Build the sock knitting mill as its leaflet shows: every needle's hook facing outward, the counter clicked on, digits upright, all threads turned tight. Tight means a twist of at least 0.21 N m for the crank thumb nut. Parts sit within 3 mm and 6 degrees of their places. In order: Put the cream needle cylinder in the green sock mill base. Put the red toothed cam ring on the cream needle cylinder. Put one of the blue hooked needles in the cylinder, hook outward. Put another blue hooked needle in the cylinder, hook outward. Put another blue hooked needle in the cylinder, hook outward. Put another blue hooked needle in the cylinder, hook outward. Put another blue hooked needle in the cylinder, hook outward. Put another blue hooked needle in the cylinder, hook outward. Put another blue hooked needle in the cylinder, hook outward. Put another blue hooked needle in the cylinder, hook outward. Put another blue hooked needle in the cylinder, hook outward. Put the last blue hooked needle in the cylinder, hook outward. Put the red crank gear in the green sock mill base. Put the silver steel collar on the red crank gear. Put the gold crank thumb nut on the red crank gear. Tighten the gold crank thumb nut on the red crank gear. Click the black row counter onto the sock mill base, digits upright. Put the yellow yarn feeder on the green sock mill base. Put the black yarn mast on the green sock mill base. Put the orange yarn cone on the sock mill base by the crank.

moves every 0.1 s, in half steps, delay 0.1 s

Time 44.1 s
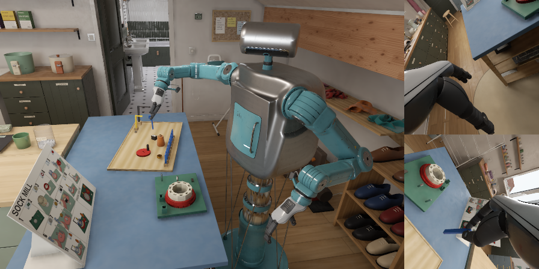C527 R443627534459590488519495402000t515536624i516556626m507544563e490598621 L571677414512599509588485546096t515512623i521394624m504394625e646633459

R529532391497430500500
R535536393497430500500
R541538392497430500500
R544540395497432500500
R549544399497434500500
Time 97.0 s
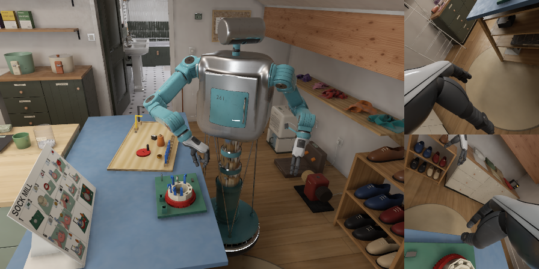C527 R502660491504600498595496469005t515532624i516561625m506544574e443618558 L614677521502599514530486594096t515512623i521394624m504394625e637633606

hold
hold
hold
hold
hold
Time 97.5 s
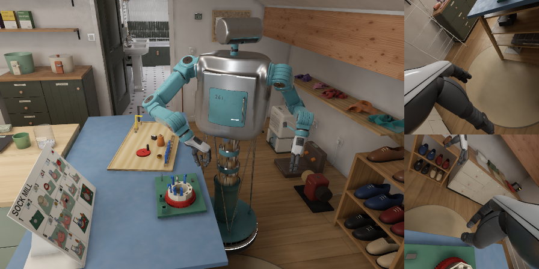C527 R503660490504600498595496470005t515532624i516561625m506544574e443618557 L615677522502599515529485594096t515512623i521394624m504394625e636633607

R492484514500498500500t500497500i499503500
R484470530
R466470563499494502500
R453480590499492502500
R443490605499490502500
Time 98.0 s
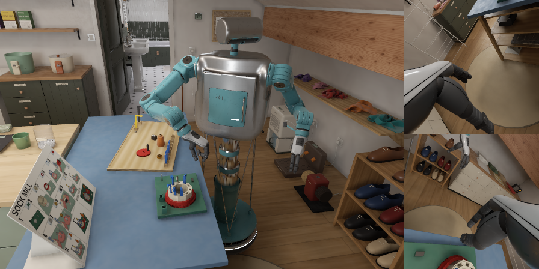C527 R496654503503600497596496474010t515529624i515564625m506544574e433617567 L615677522502599515529485594096t515512623i521394624m504394625e636633607

R439498610499488502500
R439504614502488501500
R439508614502488501500
R440514613502488501500
R438518612500490503500
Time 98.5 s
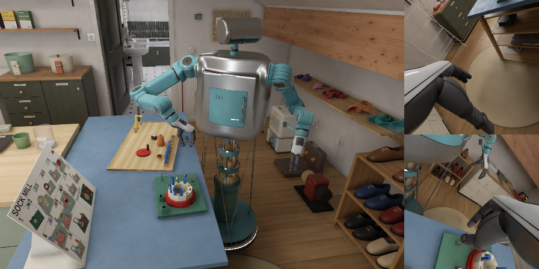C527 R482655530502600496598497483010t515529624i515564625m506544574e417613595 L615677522502599515529486594096t515512623i521394624m504394625e636633607

R438520612499490502500
R441522611500488500500
R442528610502488501500
R442534607500490503500
R446540602499490502500
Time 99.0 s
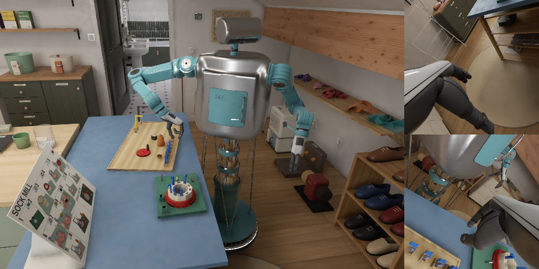C527 R466661559501600495600499493010t515529624i515564625m506544574e411593624 L615677522502599515529486594096t515512623i521394624m504394625e636633607

R450544590499490502500
R465544564
R479538537502496501500
R490524515
hold
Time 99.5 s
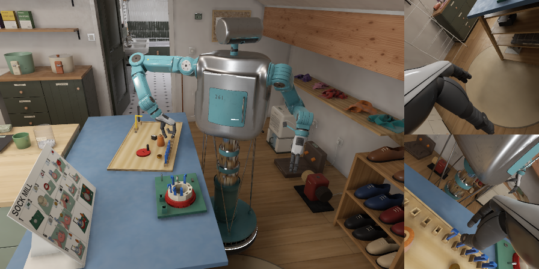C527 R456672577500600495600500498010t515529624i515564625m506544574e412583630 L615677522502599515529485594096t515512623i521394624m504394625e636633607

R502500501500500500500
hold
R500500500
R500502500
R503514500
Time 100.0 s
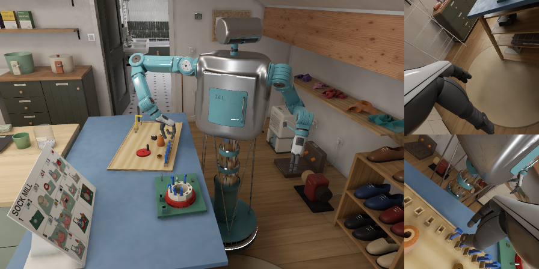C527 R456672577500600495600500498010t515529624i515564625m506544574e412583630 L615677522502599515529485594096t515512623i521394624m504394625e636633607

R506528499502502501500t500502500i500499500
R504532498t500504500i500496500
R500530500
R500518500t500503500i501496500
Rt500503500i501496500
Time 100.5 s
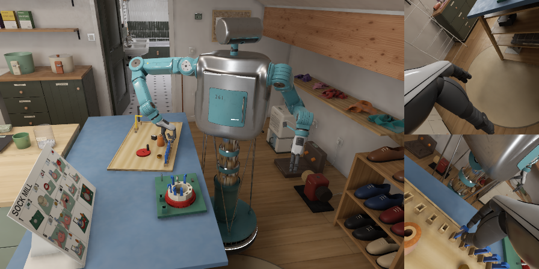C527 R457679577500600495600500498004t515533624i516560625m506544574e412588629 L615677522502599515529485594096t515512623i521394624m504394625e636633607

hold
R500498500t500503500i500496500
R500484500t500503500i500496500
R500470500t500502499i500498499
R500462500t500507498i501493497m500500498
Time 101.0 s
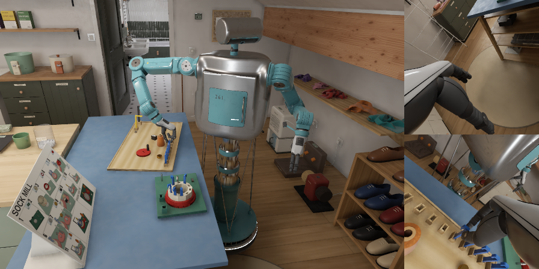C527 R457676577499600495600501498001t515535624i516557626m506544574e412586630 L615677522502599515529485594096t515512623i521394624m504394625e636633607

R500466500t501512496i502489495m500500497
R500480500m500500497
Rt501512496i502489496m500500497
Rm500500497
Rm500500497
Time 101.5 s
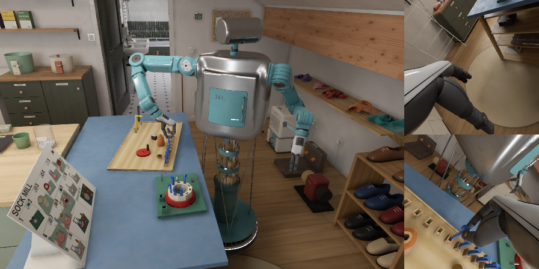C527 R457671577499600495600501498000t515536624i516556625m506544570e412582630 L615677522502599515529485594096t515512623i521394624m504394625e636633607

R500500500m500500497
hold
R498488499m500500497
R498466499
R497438495500502500500
R491412488500506500500m500500497e510446526
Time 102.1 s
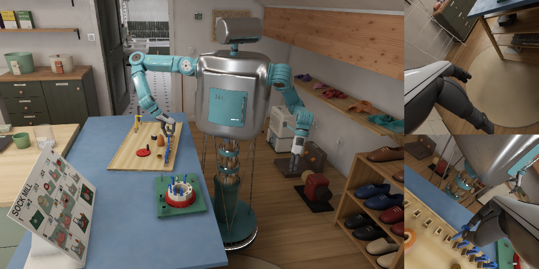C527 R456664576499600495600501497000t515536624i516556625m507544565e413577632 L615677522502599515529485594096t515512623i521394624m504394625e636633607

R486396476500512500500
R478392463500518500500
R472396445501526498500
R467406429501534498500
R465420415501544498500
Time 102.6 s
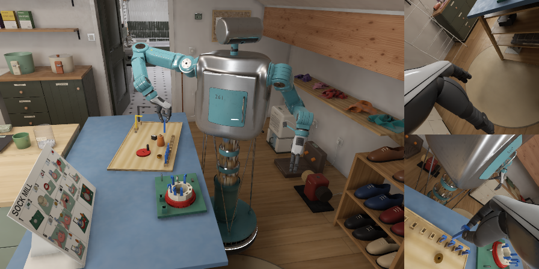C527 R451639567498600496598501481000t515536624i516556625m507544563e415569636 L615677522502599515529485594096t515512623i521394624m504394625e636633607

R465434402501552498500
R469450390500558497500
R477468383500562497500
R488484379501566498500
R498498376500570500500
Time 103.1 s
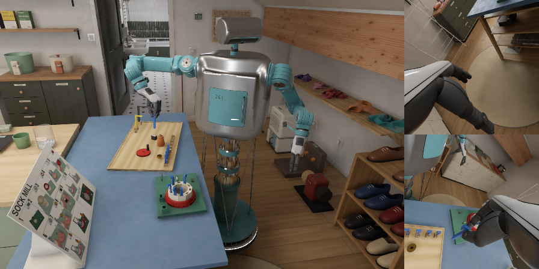C527 R443625540499600498577500436000t515536624i516556625m507544563e410589620 L615677522502599515529485594096t515512623i521394624m504394625e636633607

R510510376498572499500
R522520380498572499500
R531528385498570499500
R542536388497570500500
R554544395497568500500
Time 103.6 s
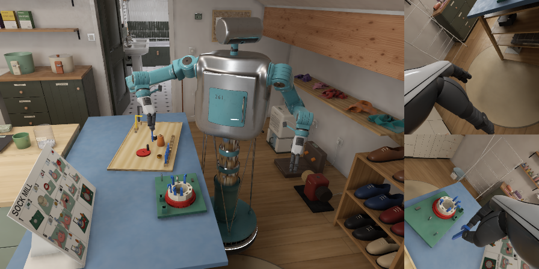C527 R448630508500600500522500402000t515536624i516556625m507544563e416606591 L615677522502599515529485594096t515512623i521394624m504394625e636633607

R562550401497566500500
R569554409497564500500
R575556414497560500500
R582558422497556500500e597532405
R585562430499554502500t503511496m500501500e603524413
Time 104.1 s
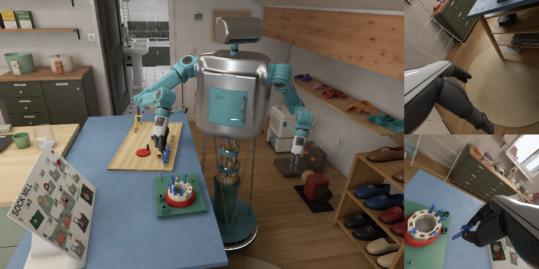C527 R468645481502600499460500409000t515536624i516556625m507544563e437617563 L615677522502599515529485594096t515512623i521394624m504394625e636633607

R585564440498548503500
R583566448496542502500
R570560463497532500500
R547552479499520502500
R523536490499510502500
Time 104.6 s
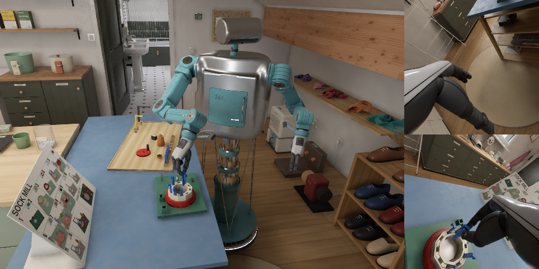C527 R486660469501600498431499428000t516536623i516556625m507545563e462622549 L615677522502599515529485594096t515512623i521394624m504394625e636633607

R508516496
hold
hold
R500502500
R500506500499496502500
R503510500499492504500
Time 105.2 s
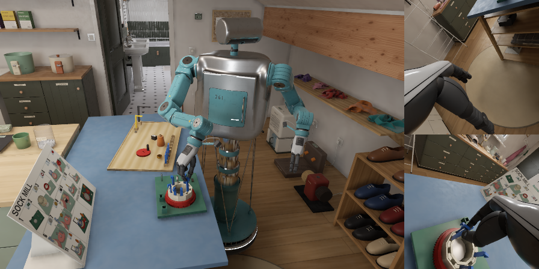C527 R487662469500600497430498428000t516536623i516556625m507545563e463623549 L615677522502599515529485594096t515512623i521394624m504394625e636633607

R502512501
R500512500499498502500
R500512500t500511496
R500512500
R500512500
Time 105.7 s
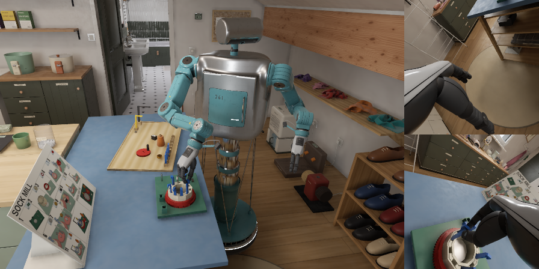C527 R487666469498600496433496426000t516536623i516556625m507545563e463624550 L615677522502599515529485594096t515512623i521394624m504394625e636633607

R500510500
R500510500
R500512500
R500512500
R500512500
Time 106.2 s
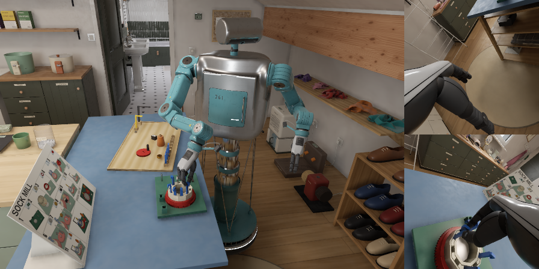C527 R487669469498600496433496426000t515536623i516556625m507545563e464625550 L615677522502599515529485594096t515512623i521394624m504394625e636633607

R500512500
R500512500
R500512500
R500512500
R500510500
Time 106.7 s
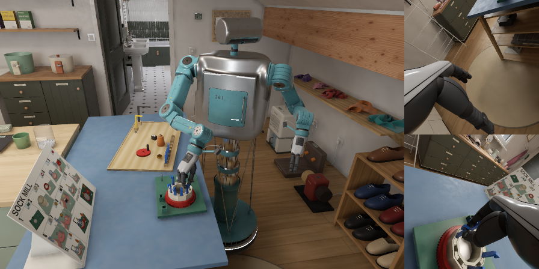C527 R487672469499600496433496426000t515536623i516556625m507545563e465626551 L615677522502599515529485594096t515512623i521394624m504394625e636633607

hold
hold
R500502500t501507498i501493498
R500500500t500502500i500498500
Rt500499500i500501500
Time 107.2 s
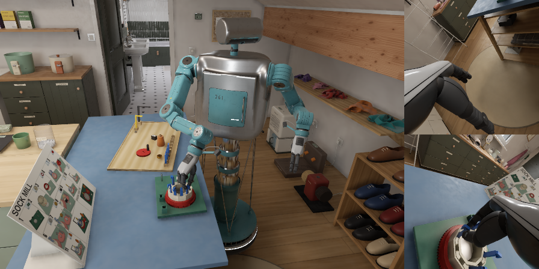C527 R487672469499600496433496426000t515536623i516557625m507545563e465626551 L615677522502599515529485594096t515512623i521394624m504394625e636633607

Rt500499500
Rt500499499i500501499
R500498500t500499500
R500480500
R499460502500498500500t500497500i499503500e485482493
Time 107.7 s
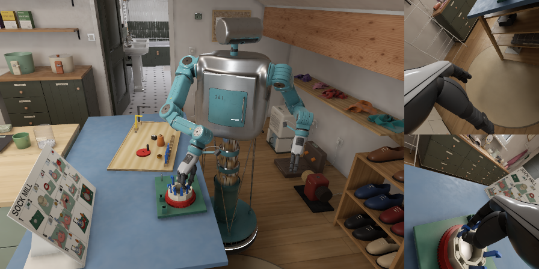C527 R487671469498600496433496426003t515534624i516558624m507545563e464626551 L615677522502599515529485594096t515512623i521394624m504394625e636633607

R496450512500492500500
R492450527500482500500i499504500m500499503
R481458556503462500500t501498501i500504501
R471470586504442501500t501498501m500499507
R466480605503430502500t500498501m500500505
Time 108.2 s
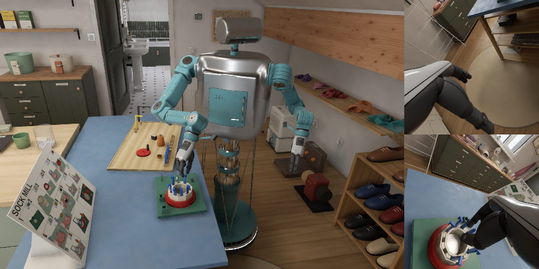C527 R483659483499600497461497408009t515530624i516564625m507544568e448624559 L615677522502599515529485594096t515512623i521394624m504394625e636633607

R465488613502426501500m500500503e380482604
R467494614504424501500m500500502
R467500614504424501500m499500502
R467502614503424500500
R464504614502424501500m500500502
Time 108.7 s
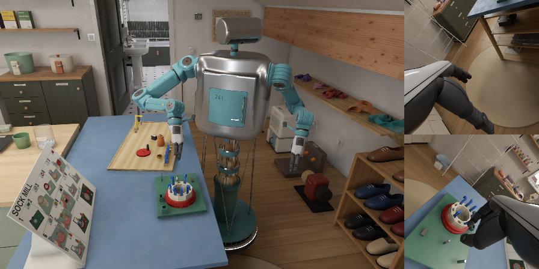C527 R475658510498600497522498403010t515529624i516564626m506544571e420616589 L615677522502599515529486594096t515512623i521394624m504394625e636633607

R464508614502424501500m500500502
R465512613502424501500m500500502
R464514611502426501500m500500502
R464516611502426501500
R464520611500424500500
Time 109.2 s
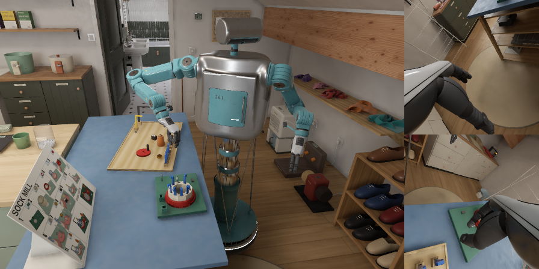C527 R464661543498600496583500445010t515529625i516564626m506544574e411597615 L615677522502599515529486594096t515512623i521394624m504394625e636633607

R465526610500424500500
R466534605500430500500
R469540595500436500500
R478542567502454501500
R486538537502474501500
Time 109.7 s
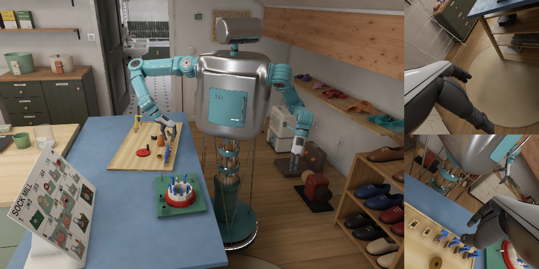C527 R457670566500600494600500495010t515529625i516564626m506544574e411589626 L615677522502599515529486594096t515512623i521394624m504394625e636633607

R493524515
hold
hold
R500500500500498500500
hold
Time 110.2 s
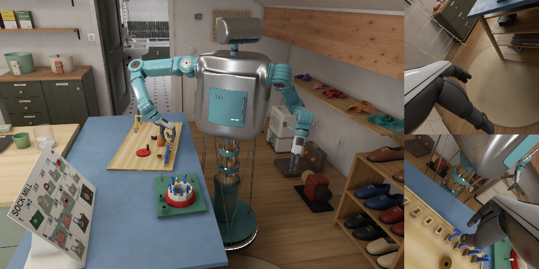C527 R457672568500600495600500499010t515529625i516564626m506544574e411590625 L615677522502599515529485594096t515512623i521394624m504394625e636633607

R500500500500500500500
R500502500
R499514502502502501500
R498526503t500503500i500497500
R498532503t500506500i500495500
R499530502499502502500i500495500
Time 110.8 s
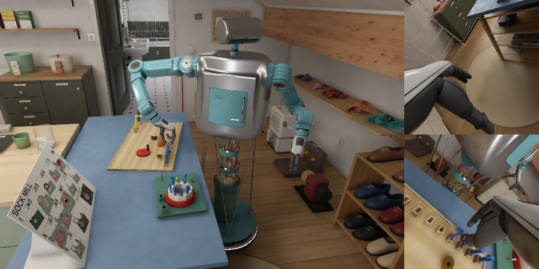C527 R457676568500600495600500498008t515530625i516563626m506544574e411592624 L615677522502599515529485594096t515512623i521394624m504394625e636633607

R500518500t500505500i500494500
R500506500t500505500i500494500
Rt500505500i501494500
R500498500t500503499i501496499
R500484500t501508497i502492496m500500498
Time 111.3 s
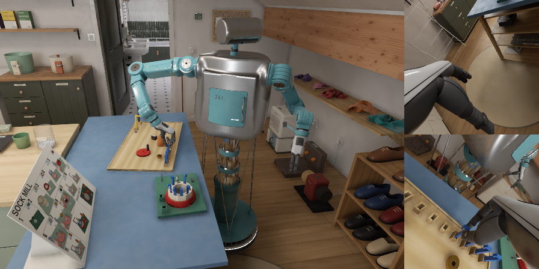C527 R457679568499600495600501497000t515536625i516557627m506544574e412593624 L615677522502599515529485594096t515512623i521394624m504394625e636633607

R500470500t502513495i502487494m500500497
R500464500m500500497
R500466500t502513495i502487495m500500497
R500478500m500500497
Rm500500497
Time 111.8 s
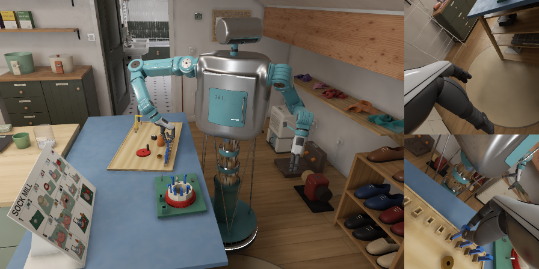C527 R456671568499600495600501497000t515537624i516556625m506544570e411589626 L615677522502599515529485594096t515512623i521394624m504394625e636633607

Rm500500497
hold
Rm500500497
hold
Rm500500497
R501500498
hold
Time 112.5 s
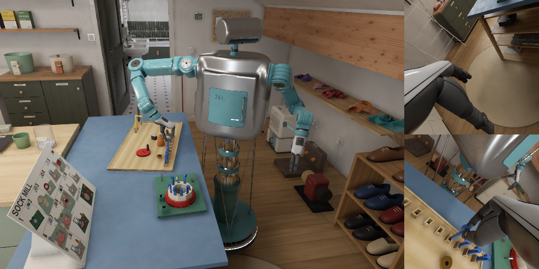C527 R457671568499600495600501497000t515537624i516556625m507544564e411589626 L615677522502599515529485594096t515512623i521394624m504394625e636633607

Rm500501498
hold
hold
R514488495
R531474489500498500500
R558466474501496498500
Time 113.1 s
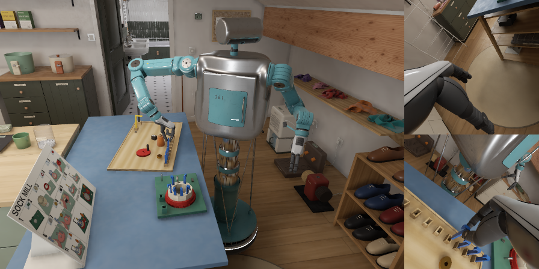C527 R460668567499600495600501498000t515537624i516556625m507545562e411590625 L615677522502599515529485594096t515512623i521394624m504394625e636633607

R581466462501496498500
R592470447501496498500e502558423
R593472436501494498500
R586476425501494498500
R579480415501494498500
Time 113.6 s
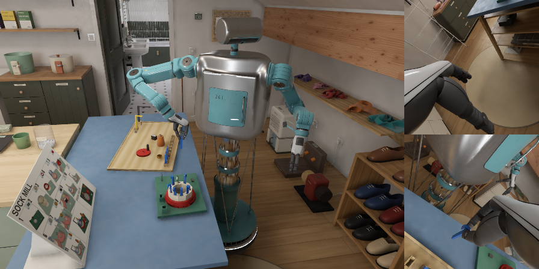C527 R481661554500600496600500502000t515537624i516556625m507545562e413605604 L615677522502599515529485594096t515512623i521394624m504394625e636633607

R565482404501494498500
R551484395501494498500
R533488389501494498500
R514490384501492498500e548502403
R494494384501492498500e546492414
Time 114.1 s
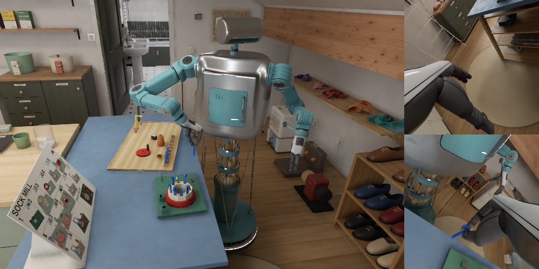C527 R494657524502600499600498509000t515537624i516556625m507545562e425613574 L615677522502599515529485594096t515512623i521394624m504394625e636633607

R479500384501494498500e546490424
R462506389500494500500
R451510393500494500500
R444514403
R443522417499498502500
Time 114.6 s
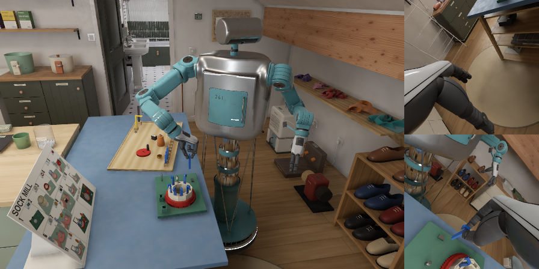C527 R486658497503600501599497514000t515537624i516556625m507545562e440609555 L615677522502599515529485594096t515512623i521394624m504394625e636633607

R453526443499498502500
R469526468
R483518486
hold
hold
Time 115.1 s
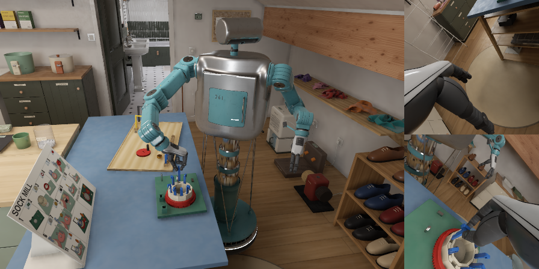C527 R478663487503600501599497515000t515537624i516556625m507545562e448608548 L615677522502599515529485594096t515512623i521394624m504394625e636633607

hold
R498500499
R500502497498500499500
R500504497
R500508500
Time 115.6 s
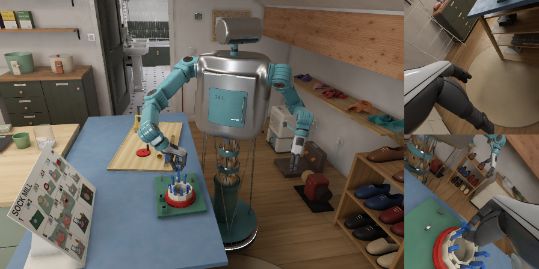C527 R477664486503600500599497515000t515537624i516556625m507545562e448608548 L615677522502599515529485594096t515512623i521394624m504394625e636633607

R500510500t503513496i502487496
R500512500
R500512500
R500512500
R500512500
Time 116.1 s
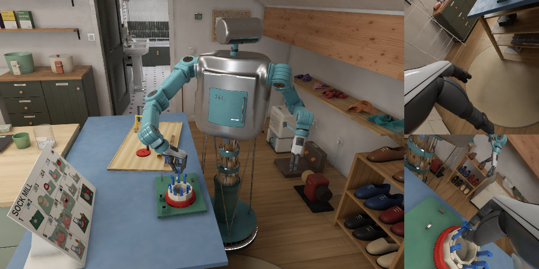C527 R478667486503600500599497515000t516537624i517556626m507545562e449609548 L615677522502599515529485594096t515512623i521394624m504394625e636633607

R498512499
R498512499
R500512500
R500512500
R500512500
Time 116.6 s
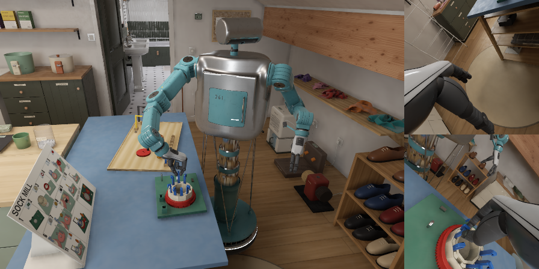C527 R477670486503600500599497515000t516537624i517556626m507545562e450610547 L615677522502599515529485594096t515512623i521394624m504394625e636633607

R500512500
R500510500
R500510500
R500508500
hold
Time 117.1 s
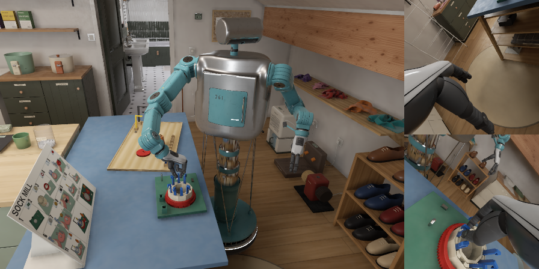C527 R477672486503600500599497515000t516537624i517556626m507545562e452611547 L615677522502599515529486594096t515512623i521394624m504394625e636633607

hold
Rt501508498i501491497
R500500500t500502499i500498499
Rt500499500i500501500
Rt500499500i500502500
Rt500498500i500502500
R500498500t500498500i500502500
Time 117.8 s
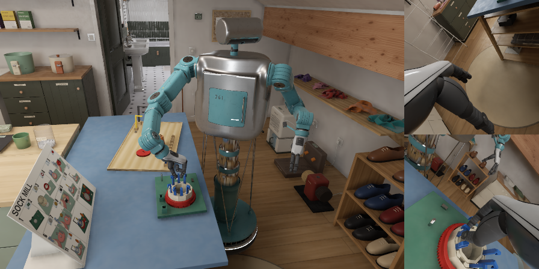C527 R477672486503600500599497515002t516535624i516559626m507545562e452611547 L615677522502599515529485594096t515512623i521394624m504394625e636633607

R500482500t501497500i500503500
R500462503t500498500m500500502
R497452510t500495500i499505500m500497504e464484517
R493452522497502500500t499497500m500500505e448486528
R483462550497504500500m500498505
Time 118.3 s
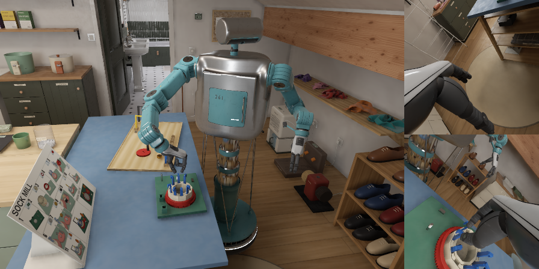C527 R477663488503600499599498515009t516530624i516564626m507543566e444608551 L615677522502599515529485594096t515512623i521394624m504394625e636633607

R476472583500506500500t499499500m500500507
R470484603500508500500
R468494612498508499500m500501504
R467502614498506499500
R465506613500506500500m500500502
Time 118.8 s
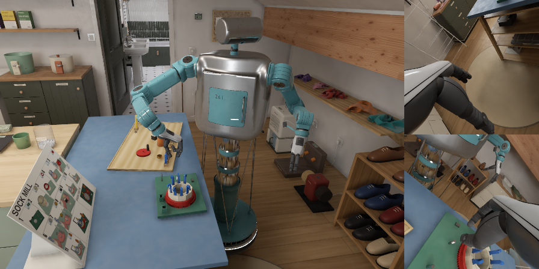C527 R469659514502600496600499509010t515529624i516565626m507544573e422610577 L615677522502599515529486594096t515512623i521394624m504394625e636633607

R465510613500508500500e447478613
R467514614499508502500
R467520614499506502500
R468526609500506500500
R470534601500506500500
